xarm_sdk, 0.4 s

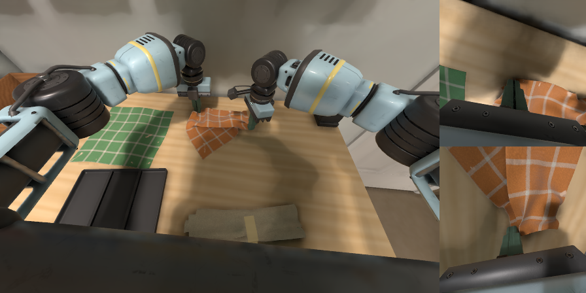R 597 -73 14, -2 5 -100, 95 32 0, 0. L 664 132 18, -1 0 -100, 6 -100 0, 2. Base. Head 5 55. Camera 207 6 431, 57 5 -82, 9 -100 0
right.set_servo_cartesian([596.9, -73.3, 13.9, 179.9, -3.2, 108.8])
right.set_gripper_position(0)
left.set_servo_cartesian([664.4, 132.5, 17.9, 180.0, 0.4, 3.4])
left.set_gripper_position(13)
base.move(0.0, 0.0, 0.0)
head.move(5.0, 55.0)

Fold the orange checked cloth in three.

right.set_servo_cartesian([596.9, -73.4, 8.6, 180.1, -3.2, 108.8])
left.set_servo_cartesian([663.9, 132.5, 20.7, 180.0, -0.1, 3.4])
left.set_gripper_position(0)
base.move(0.1, 0.1, 0.0)
